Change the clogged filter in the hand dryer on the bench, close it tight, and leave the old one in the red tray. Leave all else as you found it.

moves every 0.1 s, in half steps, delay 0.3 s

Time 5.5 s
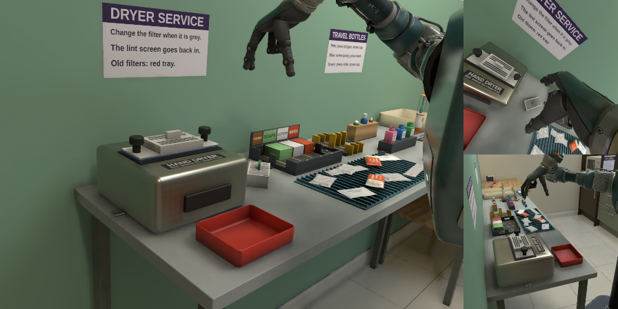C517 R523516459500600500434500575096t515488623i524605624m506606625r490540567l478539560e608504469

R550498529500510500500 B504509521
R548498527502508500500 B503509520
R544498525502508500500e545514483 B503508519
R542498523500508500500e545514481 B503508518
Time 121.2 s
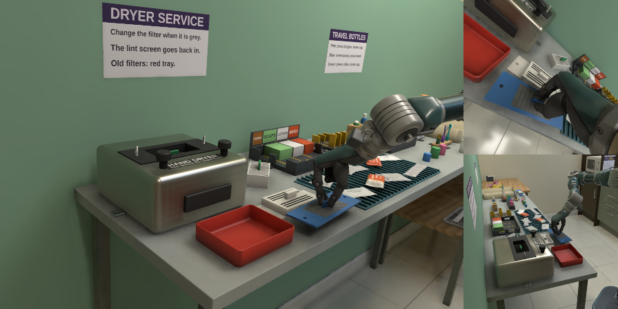C517 R559582442500600500432500574001t514535624i524550626m505552624r490542556l478542551e654517446

R500532496500508500500e479486513
R500518496e486492507
hold
R502502498
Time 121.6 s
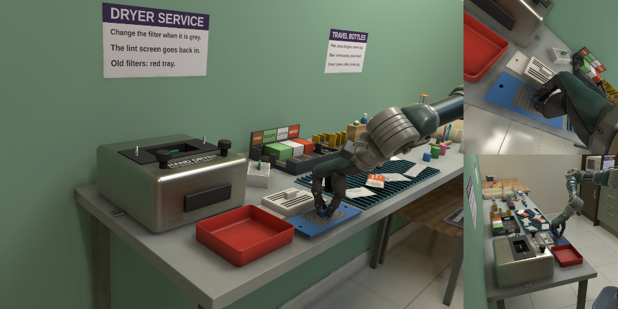C517 R559589442500600500439500579001t514535624i524550626m505552624r490542556l478542551e648514450

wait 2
R502500498t502509497i498495498m500496498
R500498498t499500500i500499500m500499500
Rt500499500i500501500m500501500e502492502
Rt500499500i500502500m500502500
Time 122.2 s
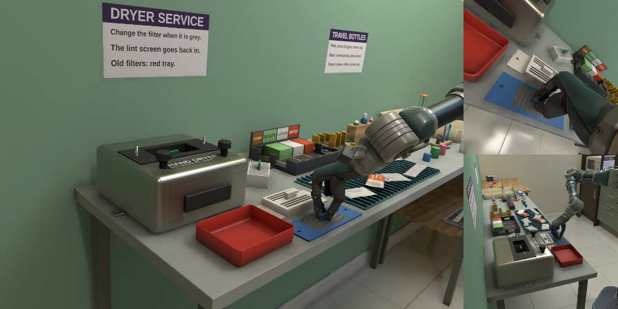C517 R559589442500600500439500579001t514535624i524550626m505552624r490542556l478542551e647513450

R500498496500500500500t500499500i500505501m500503500
R500492498t500498500i500505500m500503500
R502478498t501492500i502516499m500509501r500500503l501498502
R502462498i501517499m500509501r500499504l501498503
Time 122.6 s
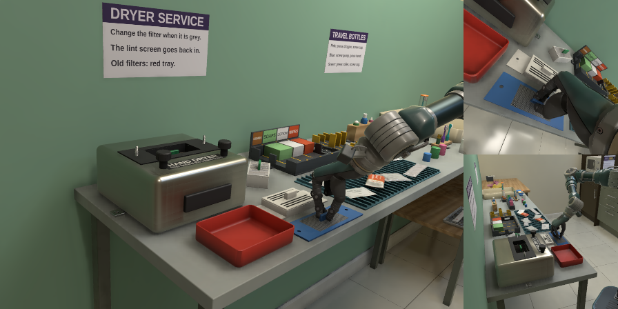C517 R559589442500600500439500579004t513532625i523550626m505554624r490542556l478542551e647512450

R502444498t501496500i500513499m501508501r500497505l501498506
R500430500t501501500i499505500r500499506
R500424498t501503500l500499503
R500428498r500501503l500500502
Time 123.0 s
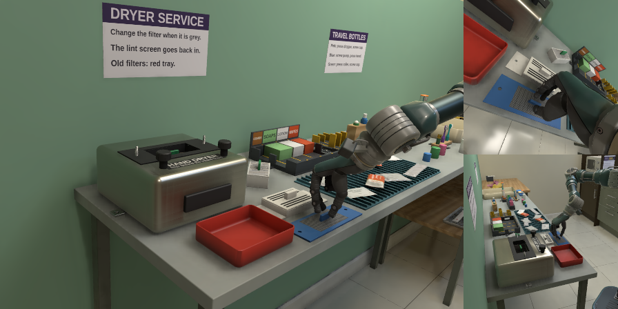C517 R559584442500600500439500579023t514525625i524564625m505562625r490541559l479540553e650512449

R500442498i500499500r500500502l500500502
R500458500
R502476498
Rr500500501
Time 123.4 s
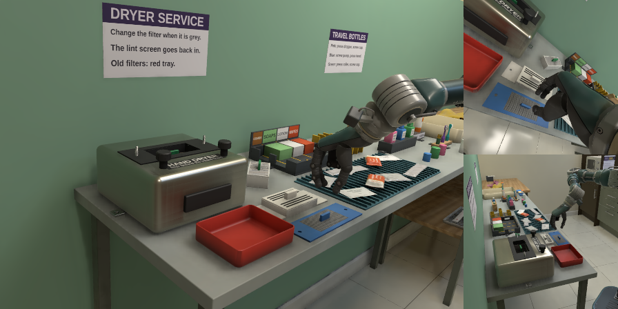C517 R559569442500600500439500579023t515528625i523566626m506565625r490541564l479539558e653513447

hold
hold
hold
hold
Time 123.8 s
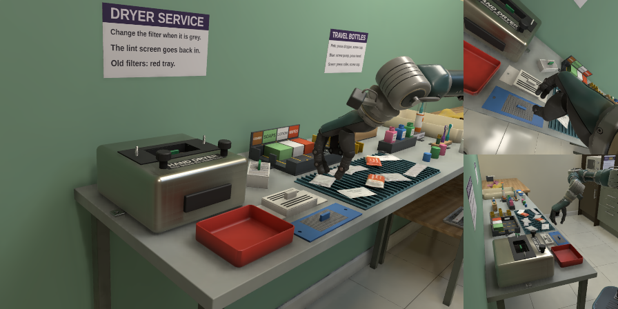C517 R559565442500600500439500579022t515528625i523565626m506565625r490540566l479539559e654513447

R500500498
R500502498
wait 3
Rt500499500i500502500
Rt500491501i499512502m499493494
Rt500476502i497526502m499481477
Rt500466500i495534499m500479461
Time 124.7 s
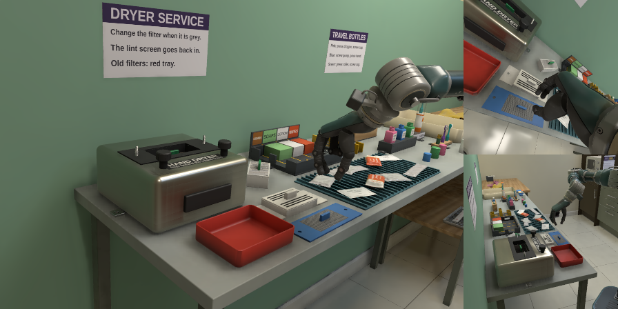C517 R559566442500600500439500579022t515528625i523566626m506565625r490540566l479539559e654513447

Rt500469497i494528496m501488463
Rt500481496i494516496m501496475
Rm500499489
Rm500499494
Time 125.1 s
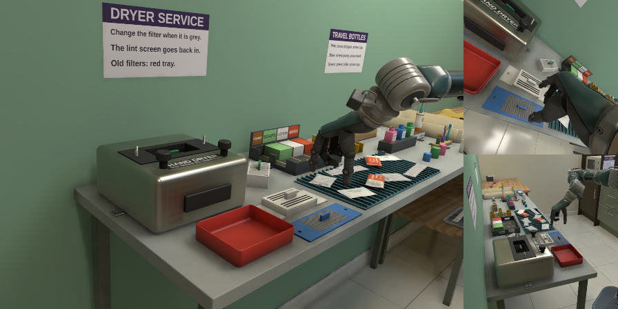C517 R559566442500600500439500579065t515493625i518602625m506543584r490540566l479539559e654513447

Rm500501496
Rm500501497
hold
hold
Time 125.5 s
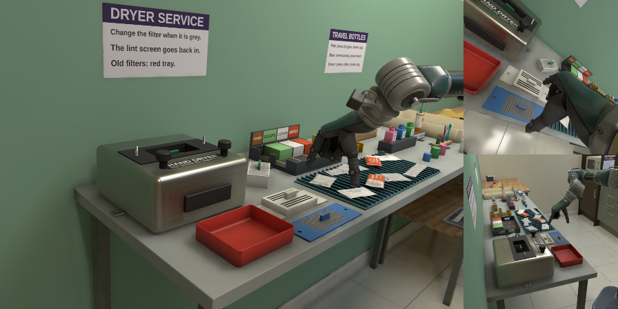C517 R559566442500600500439500579071t515488623i515606624m506543576r490540566l479539559e654513447

R500476498t500508502i500492502
R498452498t500514502i500486502e500510498
R492432499502500500500t500516501i500484501e486510503
R480428501t500512500i500488500
R456442505t500509500i500489500
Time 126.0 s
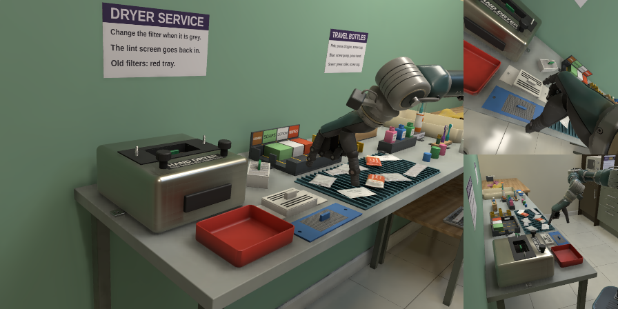C517 R559563442500600500439500579066t515492624i515602625m506544575r490540566l479539559e654513447

R435464510500498500500t500511500i500488500
R413484514t500513500i500488500
R399498515500496500500i500488500
R391502515500496500500t500509500i500488500
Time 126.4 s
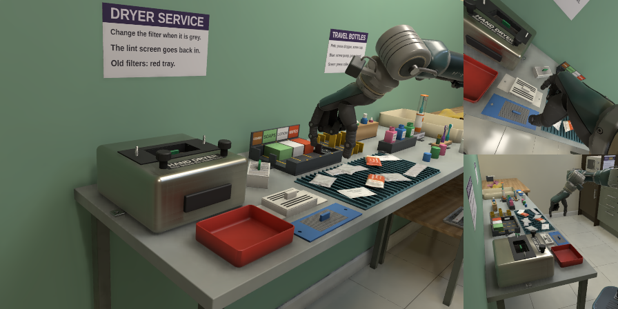C517 R551550443500600500439500579039t515509625i515582626m506544575r490540566l479539559e644511451

R387502515500496500500t500509500i500488500
R385502516500496500500t500509500i500494500
R385502516500496502500t500511500i500494500
R387502515500496502500t500503499i500495499
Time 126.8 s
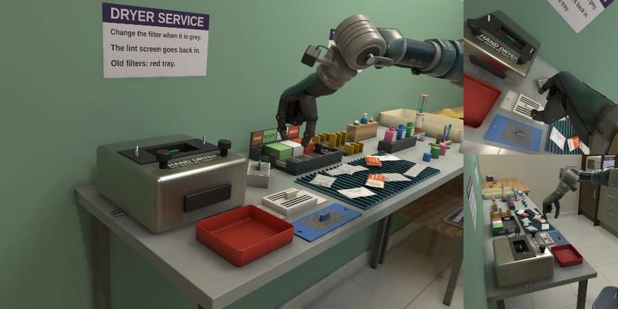C517 R532549447500600500437501578021t515520625i515569626m506543574r490540566l479539559e623505457

R387502517502496502500t501507498i502488497m500500498r500500498l500500499e405482490
R387502517502496502500t500503500i500498500m501500500r499500500l500500501
R387500517502496502500t500505499i500497499m500500499l501500500
R395502515500496500500t500498501i499505502m500500501r500500501l500500501
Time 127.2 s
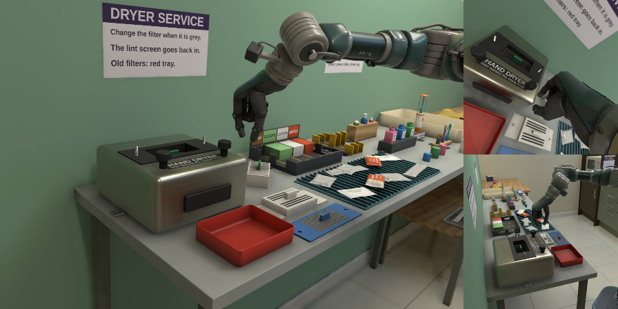C517 R509550450501600499435501576008t515530624i515561625m506543574r490540566l479539559e602502456

R403504514500496500500t500500501
R421512513t500499501
R441522510500498502500i500501500
R466534506
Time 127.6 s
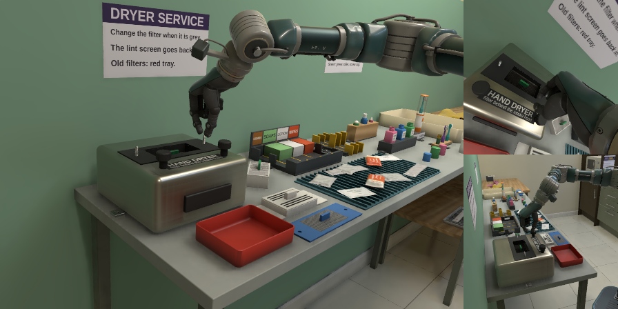C517 R484550455501600499433501574005t515532624i516560626m506543574r490540566l478539560e583500451

R486538501
R500528498
R502510498
hold
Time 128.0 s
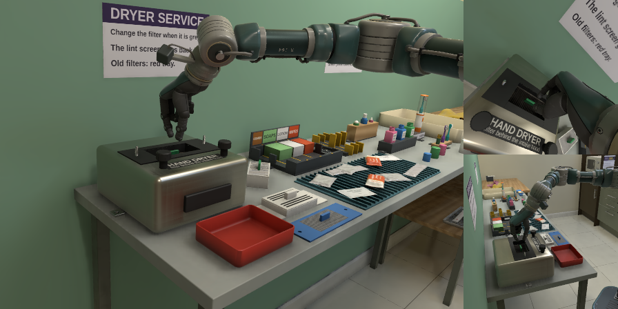C517 R475556456501600499432501573005t515533625i516561626m506544574r490540566l478539560e575502447

hold
hold
hold
R504496498
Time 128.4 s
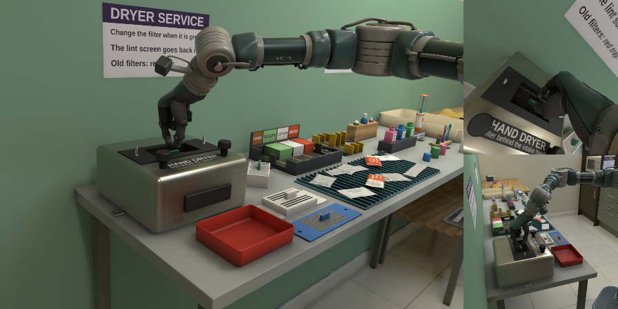C517 R475558456500600500432500573005t515533625i516561626m506544574r490540566l478539560e575503447

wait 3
R502512498
R502524500
R502532500
R502528498
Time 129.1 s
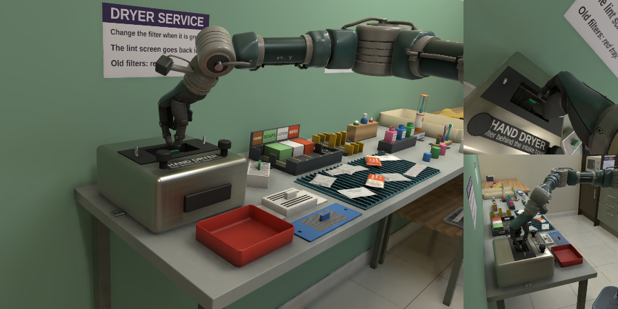C517 R475558456500600500432500573005t515533625i516561626m506544574r490540566l478539560e575503447

R502518496
hold
hold
hold
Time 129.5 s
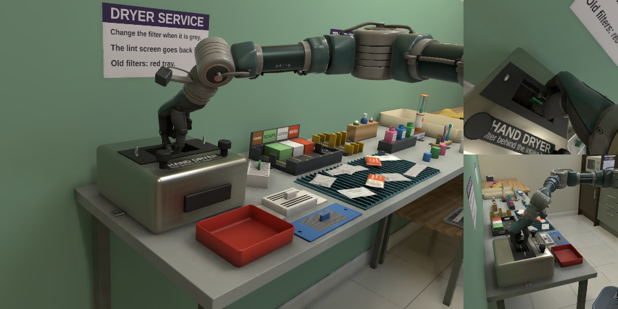C517 R475564457500600500432500573004t515533625i516560625m506544574r490540566l478539560e575505447

Rt500506500i500496500
hold
Rt500506500i500495500
Rt500502500i501495500
Rt500500499i501495500
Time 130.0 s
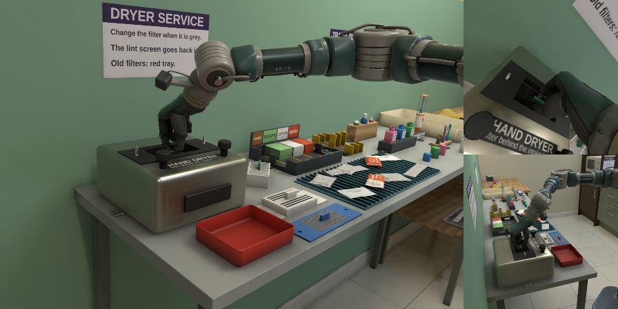C517 R475564457500600500432500573000t515536625i516557626m506543574r490540566l478539560e575505447

Rt501507498i501495498
Rt502518493i503485493m500500497r500500498l501500498
Rt503528488i504477487r500500497
Rt503530486i504474486m500500497l501500497
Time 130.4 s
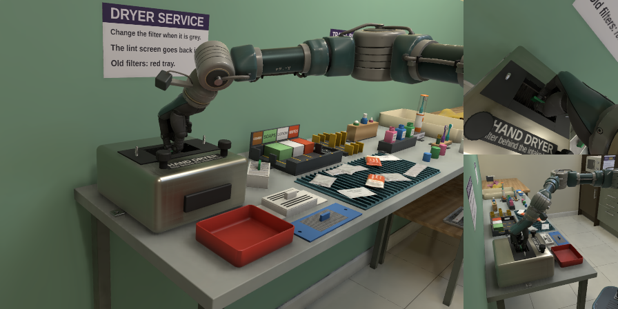C517 R475564457500600500432500573000t515537625i516554626m506543574r490540566l478539560e575505447

Rt503528487i504475487m500500497r500500497l501500497
R502488498m500500497r500500497
R502470498m500500497l500500498
R502454500m500500497r500500497l500500498
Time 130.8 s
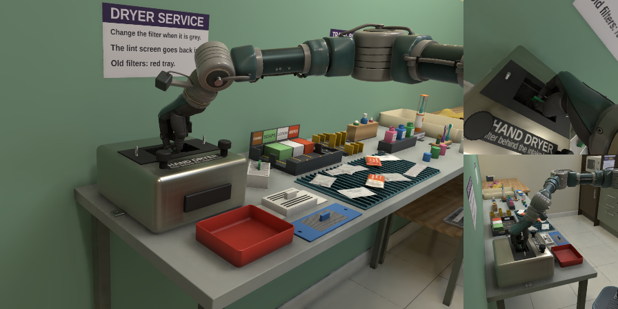C517 R475564457500600500432500573000t515539624i517554625m506544571r490540563l479539557e575505447

R502446498
R502444498m500500497r500500497l500501498
R500444498
R502442498m500500497r499501498l500501498
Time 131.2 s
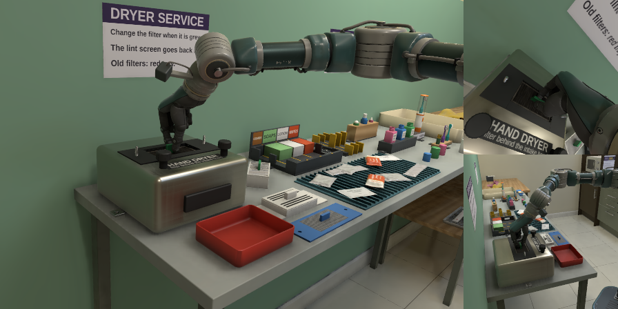C517 R475557457500600500432500573000t515539624i516554625m506544567r491540559l479539554e575503447

R502434496e498474496
R509436489502500500500e502472498
R521452477502502500500t505527488m500501499r500501499l500501499
R538472463500504500500
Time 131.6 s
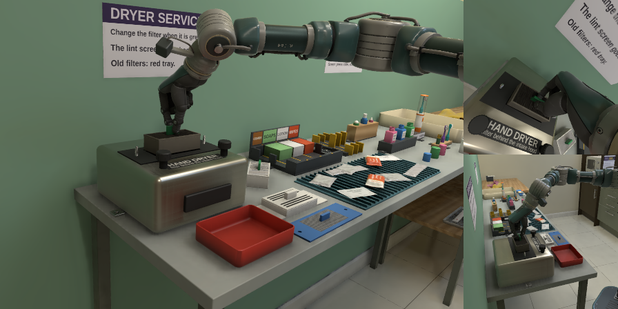C517 R475544457500600500432500573000t514540624i516554625m506544564r490541557l479540552e576499447

R551486449500506500500
R564496436500506500500t506527488r500502499
R573500421500508500500
R581502415500508500500
